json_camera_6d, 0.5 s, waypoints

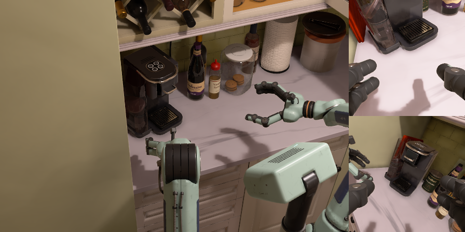R 295 -47 1765, -87 -13 47, 35 -83 43, 100, tips 0 -62 177, 15 60 178, -15 60 178. L -33 105 1880, -19 -14 97, 98 -6 19, 92, tips 0 58 177, 15 -56 178, -15 -56 178. Camera 1493, 0 -72 -69
{"right": {"position": [0.295, -0.047, 1.765], "rotation": [-0.339, -0.540, -0.770, 0.355, -0.832, 0.427], "gripper": 0.100, "thumb": [0.000, -0.062, 0.177], "index": [0.015, 0.060, 0.178], "middle": [-0.015, 0.060, 0.178]}, "left": {"position": [-0.033, 0.105, 1.880], "rotation": [-0.033, -0.988, -0.152, 0.981, -0.061, 0.186], "gripper": 0.092, "thumb": [0.000, 0.058, 0.177], "index": [0.015, -0.056, 0.178], "middle": [-0.015, -0.056, 0.178]}}

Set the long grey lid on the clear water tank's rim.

{"right": {"position": [0.295, -0.047, 1.765], "rotation": [-0.339, -0.540, -0.770, 0.354, -0.832, 0.428], "gripper": 0.100, "thumb": [0.000, -0.062, 0.177], "index": [0.015, 0.061, 0.178], "middle": [-0.015, 0.061, 0.178]}, "left": {"position": [-0.089, 0.048, 1.922], "rotation": [-0.171, -0.886, -0.430, 0.869, -0.341, 0.359], "gripper": 0.092, "thumb": [0.000, 0.058, 0.177], "index": [0.015, -0.056, 0.178], "middle": [-0.015, -0.056, 0.178]}}
